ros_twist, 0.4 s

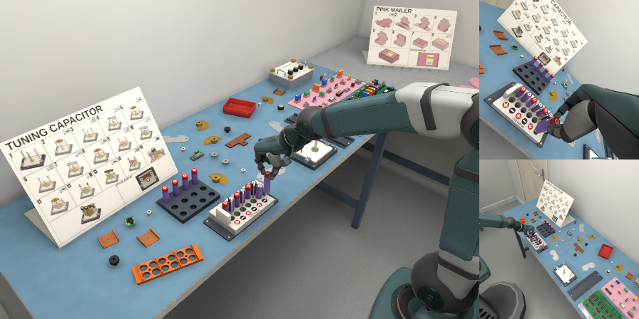R 513 -138 158, -2 -8 -100, 98 -21 0, 5, tips 15 32 124, 15 61 126, 7 44 63. Base. Camera 183 582 797, 40 -69 -60, -85 -52 3

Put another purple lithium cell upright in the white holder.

twist: {linear: {x: 0.088, y: -0.017, z: -0.036}, angular: {x: -0.01, y: -0.01, z: 0.03}}
gripper: {position: 0.000}
thumb: {thumb_x: 0.000, thumb_y: 0.000, thumb_z: 0.000}
index: {index_x: 0.000, index_y: 0.000, index_z: 0.000}
middle: {middle_x: 0.000, middle_y: 0.000, middle_z: 0.000}
cmd_vel: {linear: {x: 0.000, y: 0.000}, angular: {z: 0.000}}
